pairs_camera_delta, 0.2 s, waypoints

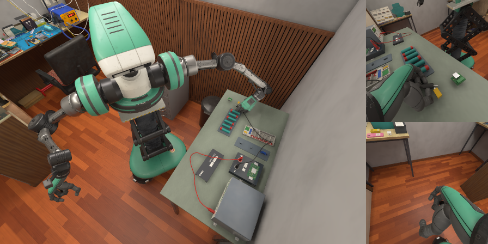R -499 336 762, 37 77 52, -92 40 6, 37, tips 15 11 114, 15 83 114, 6 44 74, -10 40 66, -22 39 59. L 385 -95 1205, -27 31 91, 68 -61 41, 4, tips 18 -32 107, 18 -60 108, 6 -43 74, -10 -40 66, -21 -39 59. Base. Camera 945, -2 -56 -83

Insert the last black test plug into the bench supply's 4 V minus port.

R: position x=+0 y=+0 z=+0 grip=-1 thumb thumb_x=+0 thumb_y=+0 thumb_z=+0 index index_x=+0 index_y=+0 index_z=+0 middle middle_x=+0 middle_y=+0 middle_z=+0 ring ring_x=+0 ring_y=-1 ring_z=+0 little little_x=+0 little_y=+0 little_z=-1 | L: position x=+1 y=+1 z=+2 rotation rx=+0.5 ry=+0.2 rz=-0.1 grip=-2 thumb thumb_x=+0 thumb_y=+0 thumb_z=-1 index index_x=+0 index_y=+2 index_z=-1 middle middle_x=+0 middle_y=+0 middle_z=+0 ring ring_x=+0 ring_y=+0 ring_z=+0 little little_x=+0 little_y=+0 little_z=+0 | base forward=+0 left=+0 turn_left=+0.0
